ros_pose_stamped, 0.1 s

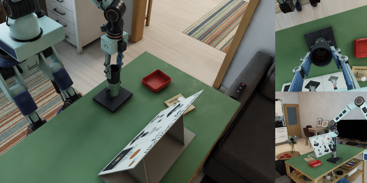R 486 107 944, 0 0 -100, 1 100 0, 57. Base. Camera 1016 -513 1670, -37 58 -72, 79 61 9
pose: {position: {x: 0.4862, y: 0.1065, z: 0.9444}, orientation: {x: 0.004, y: 1.000, z: 0.000, w: 0.001}}
gripper: {position: 0.0565}
base: {forward: 0.0000, left: 0.0000, turn_left: 0.000}

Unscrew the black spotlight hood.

pose: {position: {x: 0.4862, y: 0.1065, z: 0.9454}, orientation: {x: -0.229, y: 0.973, z: -0.002, w: -0.003}}
gripper: {position: 0.0474}
base: {forward: -0.0001, left: 0.0000, turn_left: 0.000}
